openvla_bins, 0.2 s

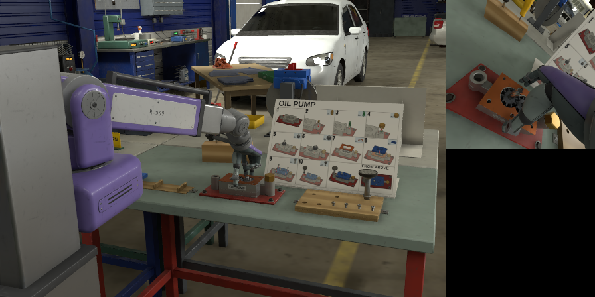R 63 91 1580, -1 97 26, 41 -23 88, 93, tips 15 -11 121, 23 97 121, 5 98 123, -9 31 78, -19 32 71. Base. Camera 563, -3 -96 -27

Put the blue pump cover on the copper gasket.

128 128 128 128 128 128 255 129 128 129 128 129 127 128 129 128 128 128 128 128 128 128 128 128 128
